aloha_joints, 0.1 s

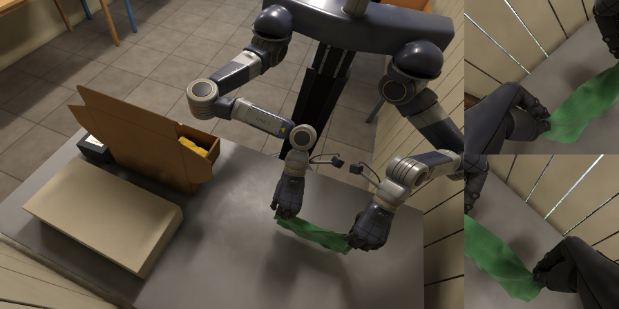R joints 16 83 -92 99 42 -79 80, 501 30 931, 6 4 -100, 99 14 7, 0, tips 15 44 125, 21 53 126, 3 49 126, -12 47 122, -28 49 109. L joints 64 64 -82 113 45 -72 36, 501 212 930, 7 -4 -100, -99 14 -8, 0, tips 15 -40 125, 22 -51 126, 6 -50 127, -13 -47 122, -28 -49 109. Torso joints 549. Base. Camera 858 -24 1642, -55 -21 -81, -40 92 4
[1.116, 1.116, -1.428, 1.969, 0.792, -1.254, 0.632, 0.00, 0.015, -0.040, 0.125, 0.022, -0.051, 0.126, 0.006, -0.050, 0.127, -0.013, -0.047, 0.122, -0.028, -0.049, 0.109, 0.273, 1.441, -1.603, 1.730, 0.738, -1.375, 1.401, 0.00, 0.015, 0.044, 0.125, 0.021, 0.053, 0.126, 0.003, 0.049, 0.126, -0.012, 0.047, 0.122, -0.028, 0.049, 0.109, 0.549, 0.000, 0.000, 0.000]

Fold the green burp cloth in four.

[1.083, 1.115, -1.414, 1.909, 0.779, -1.212, 0.612, 0.00, 0.020, -0.079, 0.104, 0.019, -0.031, 0.116, 0.005, -0.037, 0.120, -0.013, -0.048, 0.122, -0.028, -0.050, 0.109, 0.273, 1.433, -1.601, 1.678, 0.716, -1.330, 1.371, 0.00, 0.020, 0.082, 0.105, 0.019, 0.030, 0.115, 0.005, 0.038, 0.120, -0.013, 0.047, 0.122, -0.028, 0.049, 0.109, 0.549, 0.000, 0.000, 0.000]
